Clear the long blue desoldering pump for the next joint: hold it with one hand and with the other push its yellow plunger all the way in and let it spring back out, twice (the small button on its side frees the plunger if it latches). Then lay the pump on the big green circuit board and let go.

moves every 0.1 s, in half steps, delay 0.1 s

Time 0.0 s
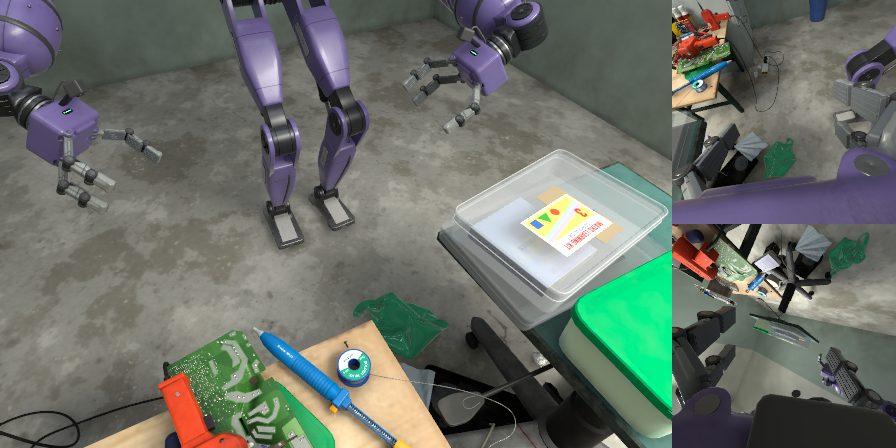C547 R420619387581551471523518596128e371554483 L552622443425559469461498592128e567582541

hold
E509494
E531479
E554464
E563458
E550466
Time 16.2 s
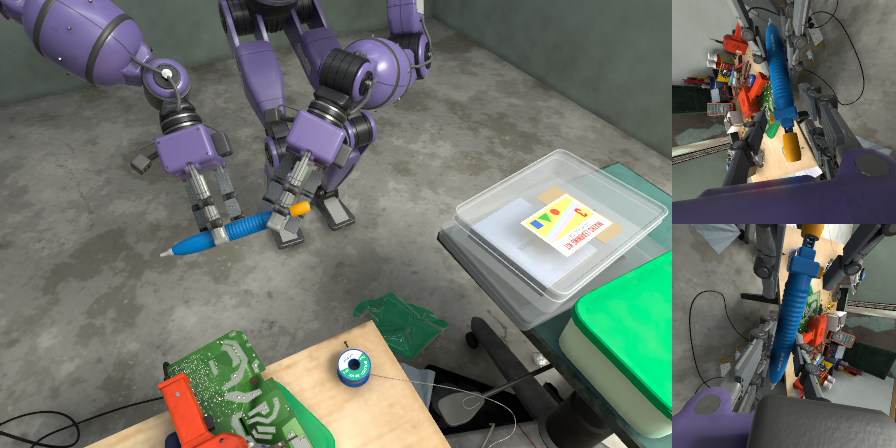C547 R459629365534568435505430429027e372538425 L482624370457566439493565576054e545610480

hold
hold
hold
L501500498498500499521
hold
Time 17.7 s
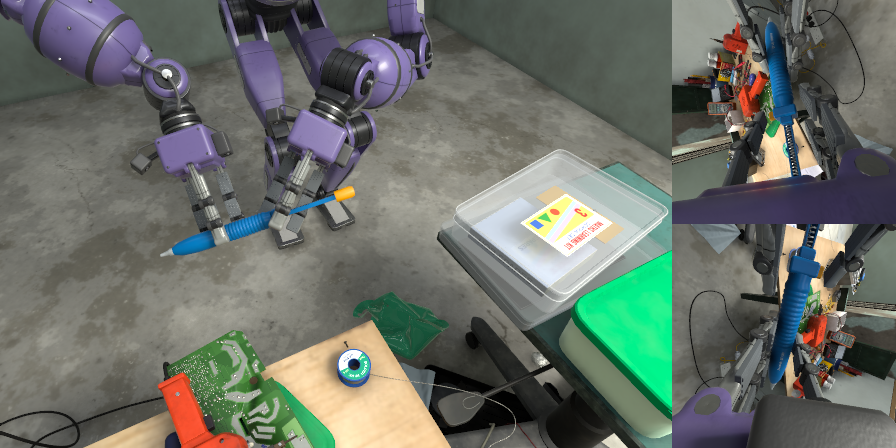C547 R459629365534568435505430429027e372538425 L485624371458566438492566575054e547610481

L585480525505482493500e537506524
L598478530505476489500e533506529
L597476532505474489500e525506528
L592478530507474490500e520504524
L583484531507474490500e517504520
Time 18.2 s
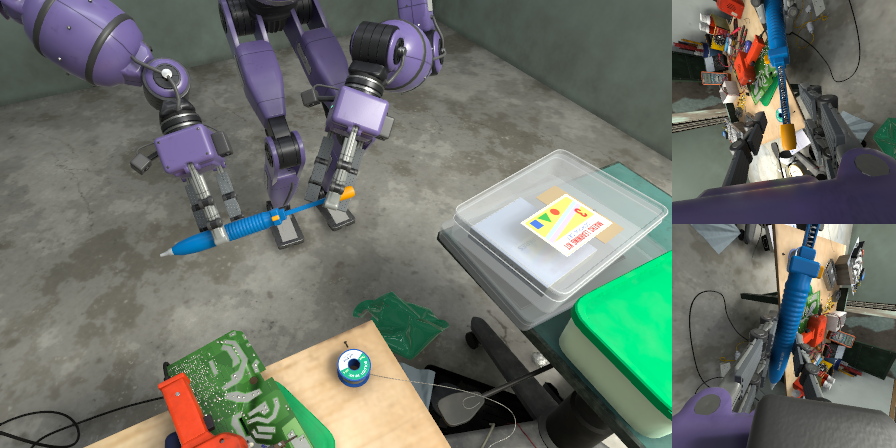C547 R459629365534568435505430429027e372538425 L508618378475571434483564575054e555612489

L565494536505478489500e511506524
L544506540504482491500e505508530
L518514536502488494500
L496522529
L488518519
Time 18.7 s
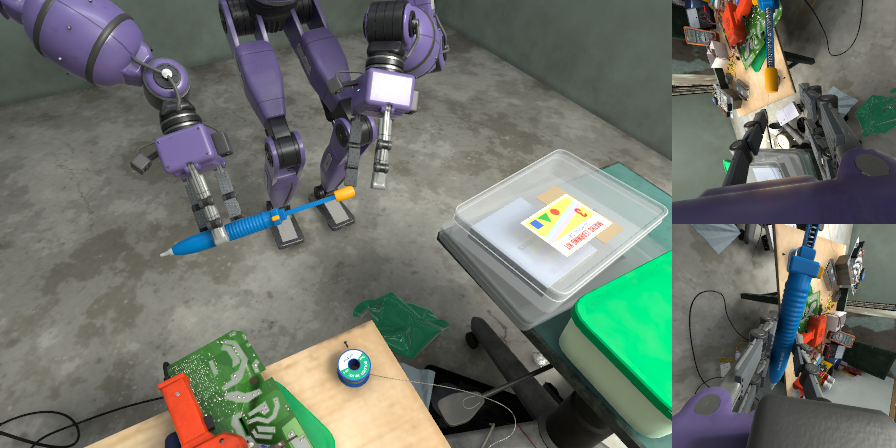C547 R459629365534568435505430429027e372538425 L520618388490574434476563574054e556614497

L490510509
L495504502
hold
hold
hold
L491506496501502503500
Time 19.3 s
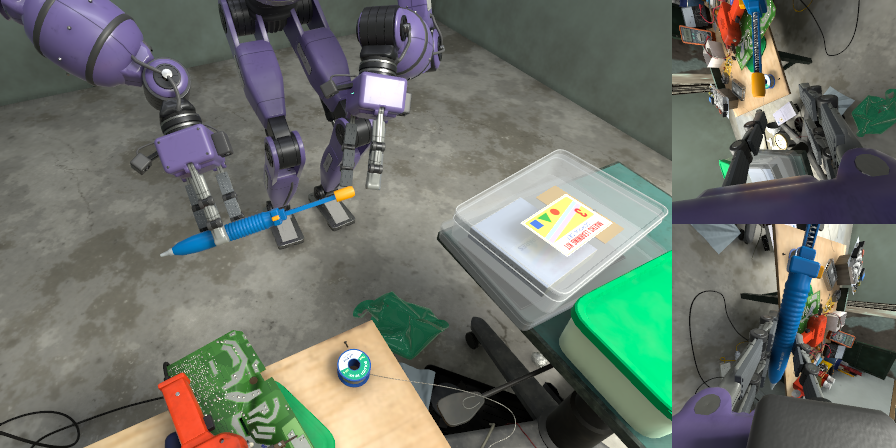C547 R459629365534568435505430429027e372538425 L518621390491575434476563574054e555615498

L484510491
L482508492499502502500
L479506493
L468508493e482500490
L453510487e475500483
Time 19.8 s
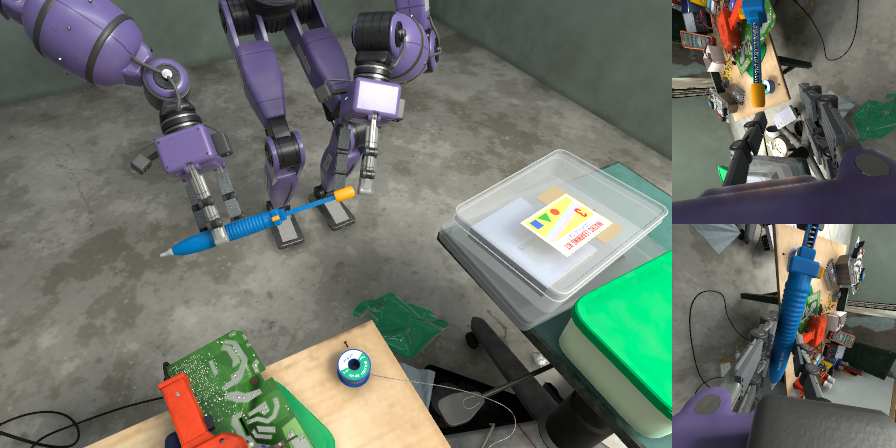C547 R459629365534568435505430429027e372538425 L514623388489574434476562574054e552615496

L440512483e465500479
L436514482e461500479
L432512482e461498479
L429512483e462496477
L429512483e464496478
